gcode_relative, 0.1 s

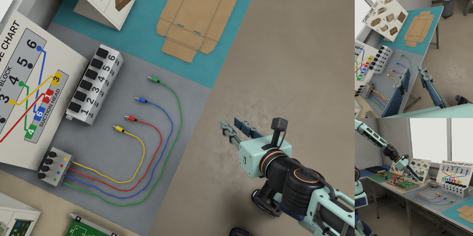R 462 -173 274, 55 -30 -78, -68 -70 -22, 28. Camera 513 2 1086, 10 -14 -99, -85 -53 -1

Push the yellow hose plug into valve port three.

G91 G1 X9.9 Y4.4 Z-6.8 A0.3 B-0.2 C1.1 S28.1
